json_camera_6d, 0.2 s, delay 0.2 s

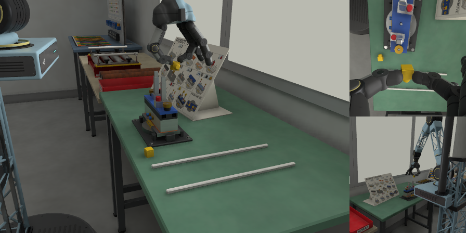R 2 -161 871, 5 92 39, 91 -20 37, 14, tips 0 -20 158, 30 105 172, 0 17 160, -30 96 175. Base. Camera 423, 1 -93 -36
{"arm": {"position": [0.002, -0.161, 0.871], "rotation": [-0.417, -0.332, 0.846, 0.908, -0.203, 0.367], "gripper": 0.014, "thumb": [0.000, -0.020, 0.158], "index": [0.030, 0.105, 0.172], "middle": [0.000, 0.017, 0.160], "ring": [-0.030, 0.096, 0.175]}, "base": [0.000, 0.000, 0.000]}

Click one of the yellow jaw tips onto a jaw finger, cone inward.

{"arm": {"position": [-0.048, -0.190, 0.951], "rotation": [-0.361, -0.345, 0.866, 0.931, -0.181, 0.316], "gripper": 0.000, "thumb": [0.000, -0.011, 0.153], "index": [0.030, 0.105, 0.172], "middle": [0.000, 0.001, 0.151], "ring": [-0.030, 0.096, 0.175]}, "base": [0.000, 0.000, 0.000]}
